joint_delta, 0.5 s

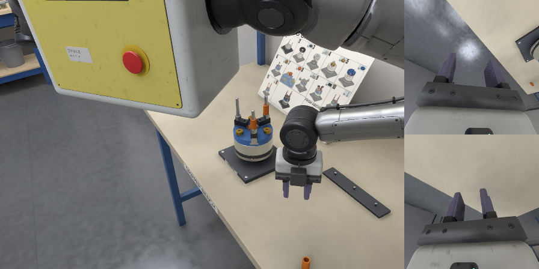R joints 30 65 -105 140 16 -73 79, 128 -256 134, 1 0 -100, 23 -97 0, 34. L joints 44 61 -74 128 58 -85 65, 348 261 229, 0 0 -100, -1 -100 0, 60. Torso joints 596. Base. Camera -427 -365 698, 70 43 -58, 45 -88 -11

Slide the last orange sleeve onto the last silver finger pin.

R376551439434307608613500 L501500500500500499499500 B500500500
